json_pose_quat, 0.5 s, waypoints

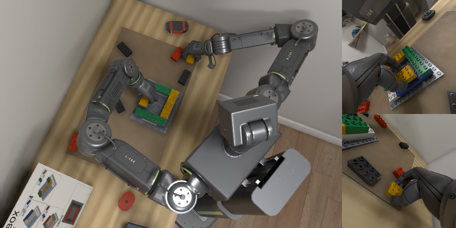R 405 -288 28, 0 0 -100, 93 37 0, 27, tips 12 18 104, 20 57 105, 5 58 105, -9 36 47, -19 36 43. L 406 -9 77, -1 1 -100, 94 33 0, 27, tips 13 -18 104, 20 -58 105, 6 -58 105, -9 -35 47, -18 -35 43. Base. Camera 137 322 1346, 12 -27 -96, -73 -67 10
{"right": {"position": [0.405, -0.288, 0.028], "rotation": [0.000, 0.559, 0.829, 0.000], "gripper": 0.027, "thumb": [0.012, 0.018, 0.104], "index": [0.020, 0.057, 0.105], "middle": [0.005, 0.058, 0.105], "ring": [-0.009, 0.036, 0.047], "little": [-0.019, 0.036, 0.043]}, "left": {"position": [0.406, -0.009, 0.077], "rotation": [0.004, -0.580, -0.815, -0.001], "gripper": 0.027, "thumb": [0.013, -0.018, 0.104], "index": [0.020, -0.058, 0.105], "middle": [0.006, -0.058, 0.105], "ring": [-0.009, -0.035, 0.047], "little": [-0.018, -0.035, 0.043]}, "base": [0.000, 0.000, 0.000]}

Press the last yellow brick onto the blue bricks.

{"right": {"position": [0.406, -0.287, 0.028], "rotation": [-0.003, 0.556, 0.831, 0.000], "gripper": 0.012, "thumb": [0.014, 0.033, 0.101], "index": [0.019, 0.050, 0.103], "middle": [0.005, 0.050, 0.103], "ring": [-0.008, 0.035, 0.047], "little": [-0.018, 0.036, 0.043]}, "left": {"position": [0.404, -0.003, 0.056], "rotation": [0.001, -0.580, -0.815, -0.002], "gripper": 0.012, "thumb": [0.014, -0.032, 0.101], "index": [0.019, -0.049, 0.103], "middle": [0.005, -0.050, 0.102], "ring": [-0.009, -0.034, 0.048], "little": [-0.018, -0.034, 0.043]}, "base": [0.000, 0.000, -0.001]}
